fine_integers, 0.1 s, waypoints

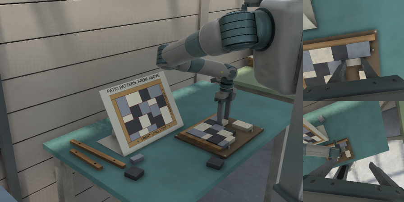R 498 -159 1358, 0 0 -100, 0 -100 0, 128. L 482 -20 919, 0 0 -100, 45 -89 0, 56. Base. Camera -786 847 1628, 87 -32 -38, -35 -94 1
49845,-15872,135807,31414,-1,-41,12800,48233,-1960,91913,-30541,-7281,21,5638,0,0,0

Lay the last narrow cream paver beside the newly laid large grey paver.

49854,-15848,135814,31406,2,-24,12800,48312,-2007,91528,-30557,-7284,-5,4638,-37,46,1
